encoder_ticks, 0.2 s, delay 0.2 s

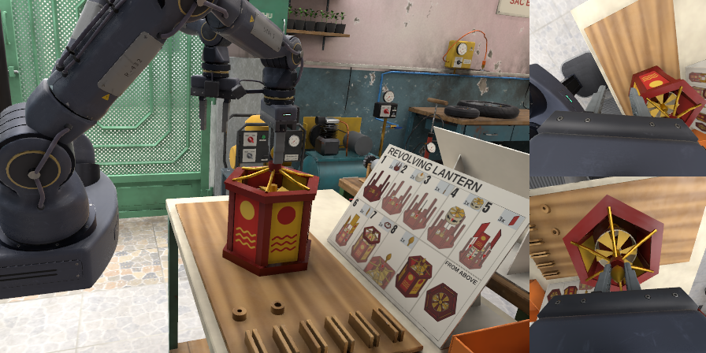R joints -7 39 22 83 -33 69 41, 517 -74 1012, 4 4 -100, 4 100 4, 23. L joints -3 24 28 100 -29 72 -75, 415 99 1045, 0 0 -100, 89 -46 0, 44. Torso joints 523. Base. Camera 181 -894 1251, 34 89 -31, 94 -34 7
1972,2494,2296,2988,1668,2838,2514,23,2014,2318,2365,3191,1712,2863,1197,44,523,0,0,2048

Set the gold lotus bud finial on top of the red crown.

1973,2495,2296,2987,1668,2838,2513,38,2013,2319,2365,3191,1712,2863,1198,44,523,0,0,2048
